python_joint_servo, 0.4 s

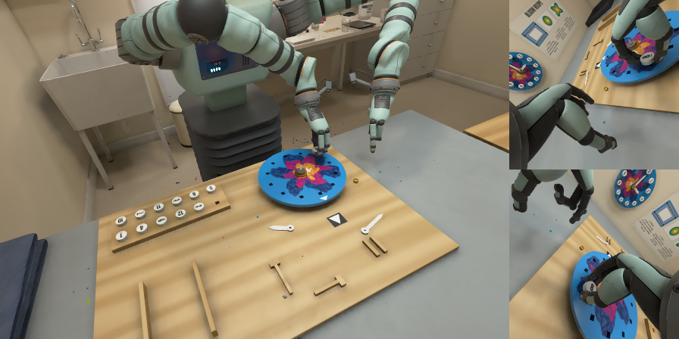R joints 122 7 -105 97 98 -89 158, 419 116 61, 0 0 -100, 98 -18 0, 21, tips 13 22 104, 17 55 104, 3 56 106. L joints 103 85 -112 121 79 -28 36, 480 237 79, 0 0 -100, -77 64 0, 48, tips 13 2 103, 12 -80 105, 5 -37 62. Torso joints 200. Base. Camera 915 -239 480, -74 25 -62, 40 91 -10
right.servo_j([2.125, 0.126, -1.840, 1.693, 1.702, -1.546, 2.758])
right.gripper.move(0.021)
right.move_thumb(0.013, 0.022, 0.104)
right.move_index(0.017, 0.055, 0.104)
right.move_middle(0.003, 0.056, 0.106)
left.servo_j([1.803, 1.489, -1.961, 2.113, 1.373, -0.487, 0.624])
left.gripper.move(0.048)
left.move_thumb(0.013, 0.002, 0.103)
left.move_index(0.012, -0.080, 0.105)
left.move_middle(0.005, -0.037, 0.062)
torso.move(0.200)
base.move(0.000, 0.000, 0.000)

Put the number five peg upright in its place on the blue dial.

right.servo_j([2.115, 0.430, -1.835, 2.047, 1.470, -1.459, 2.594])
right.gripper.move(0.032)
right.move_thumb(0.013, 0.017, 0.104)
right.move_index(0.017, 0.061, 0.105)
right.move_middle(0.004, 0.062, 0.106)
left.servo_j([1.803, 1.486, -1.960, 2.113, 1.371, -0.489, 0.629])
left.move_thumb(0.013, 0.002, 0.104)
left.move_index(0.013, -0.080, 0.105)
left.move_middle(0.005, -0.036, 0.062)
